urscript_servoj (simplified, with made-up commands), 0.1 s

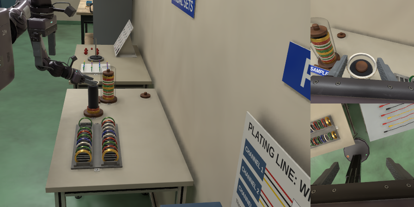R joints -16 146 60 118 -80 60 162, 348 -142 548, 0 0 -100, 0 -100 0, 110. L joints 41 104 -122 100 54 -17 -81, 312 647 190, 81 41 -41, 45 -89 0, 68. Torso joints 922. Base. Camera 736 -1193 858, -4 92 -39, 100 6 5
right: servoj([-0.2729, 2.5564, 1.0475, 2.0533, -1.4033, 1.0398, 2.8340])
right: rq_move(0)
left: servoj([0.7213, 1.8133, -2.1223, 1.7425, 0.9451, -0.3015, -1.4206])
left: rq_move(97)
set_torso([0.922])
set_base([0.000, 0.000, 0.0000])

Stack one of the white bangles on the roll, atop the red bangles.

right: servoj([-0.2740, 2.5584, 1.0476, 2.0516, -1.4028, 1.0398, 2.8342])
left: servoj([0.7121, 1.7424, -2.1549, 1.6832, 0.9841, -0.3315, -1.4053])
left: rq_move(116)
